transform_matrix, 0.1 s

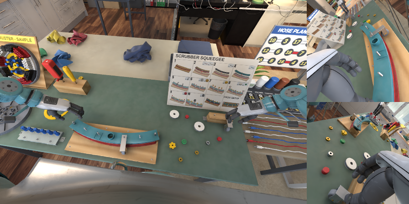R 432 -342 101, 0 6 -100, 0 100 6, 35, tips 15 22 125, 24 72 125, 6 72 126. L 323 417 143, 0 0 -100, -34 94 0, 63, tips 15 -8 125, 23 -85 126, 7 -85 126. Base. Camera 101 10 652, 57 8 -82, 14 -99 0
right matrix: -1.000 0.001 0.003 0.432 0.001 0.998 0.058 -0.342 -0.003 0.058 -0.998 0.101; gripper: 0.035; thumb: 0.015 0.022 0.125; index: 0.024 0.072 0.125; middle: 0.006 0.072 0.126
left matrix: -0.940 -0.340 -0.002 0.323 -0.340 0.940 0.001 0.417 0.002 0.002 -1.000 0.143; gripper: 0.063; thumb: 0.015 -0.008 0.125; index: 0.023 -0.085 0.126; middle: 0.007 -0.085 0.126
base: 0.000 0.000 0.000

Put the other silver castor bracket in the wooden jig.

right matrix: -1.000 0.002 0.003 0.432 0.002 0.999 0.055 -0.343 -0.003 0.055 -0.999 0.099
left matrix: -0.940 -0.340 -0.002 0.323 -0.340 0.940 0.001 0.417 0.001 0.002 -1.000 0.143; middle: 0.006 -0.086 0.126
